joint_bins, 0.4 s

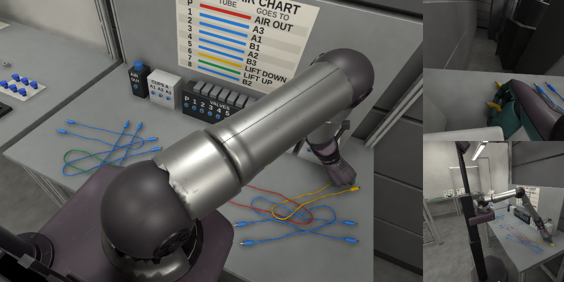R joints 30 79 7 67 97 -40 -17, 593 -364 880, 38 -12 -92, -41 -91 -5, 0, tips 17 36 105, 19 57 107, 6 44 64, -10 41 57, -22 41 52. Torso joints 881. Base. Camera -36 -107 1584, 61 22 -76, 42 -91 7

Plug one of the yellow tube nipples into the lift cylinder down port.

126 86 114 184 77 161 147 0 128 121 133 126 134 132 128 129 127 127 129 127 128 128 128 128 128 128 128
